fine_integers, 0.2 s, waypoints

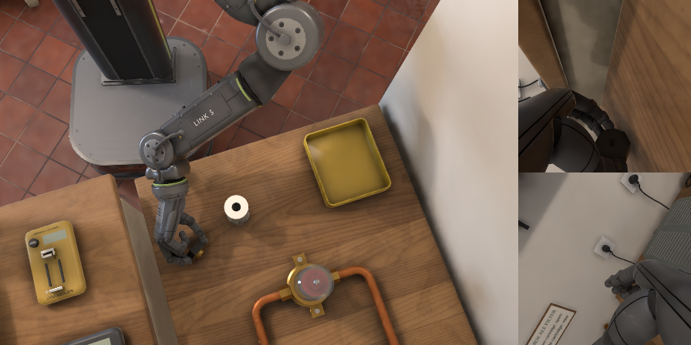R 495 11 444, 39 92 -3, 86 -38 -35, 81, tips 13 -10 103, 18 89 104, 3 90 105, -11 90 102, -24 88 86. L 556 246 22, 57 59 -57, -73 69 0, 32, tips 13 -16 105, 20 -60 105, 5 -60 105, -9 -34 55, -18 -33 50. Base. Camera 656 367 960, -25 1 -97, 4 100 0
49472,1147,44414,-16068,-6824,-12290,8060,1252,-1035,10329,1776,8899,10427,330,8962,10528,-1055,8990,10218,-2363,8786,8575,55611,24572,2181,-8784,20342,4532,3181,1272,-1584,10474,1974,-6015,10537,530,-6035,10550,-861,-3403,5478,-1795,-3278,4956,0,0,0

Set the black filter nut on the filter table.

49474,1156,44413,-16060,-6827,-12300,8060,1252,-1034,10330,1776,8898,10428,330,8961,10529,-1056,8989,10218,-2363,8785,8576,55692,24593,2816,-8875,20583,4464,1585,1363,-3138,10082,1895,-5330,10350,528,-5351,10262,-864,-3407,5231,-1695,-3278,4752,-10,-1,0
